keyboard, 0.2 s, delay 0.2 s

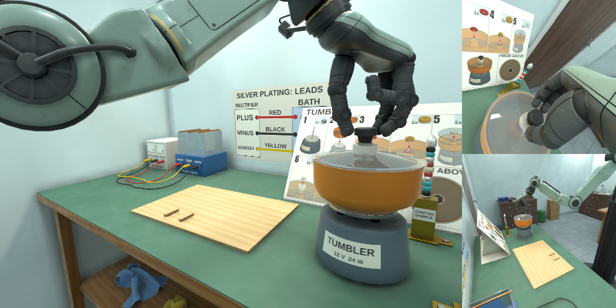R 216 34 404, 0 100 -1, 100 0 -2, 36, tips 19 29 149, 31 83 150, 8 84 150, -13 48 76. Camera 272, -1 18 98, 100 4 0

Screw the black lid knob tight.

> s1 q16 x1 ring 0 0 1
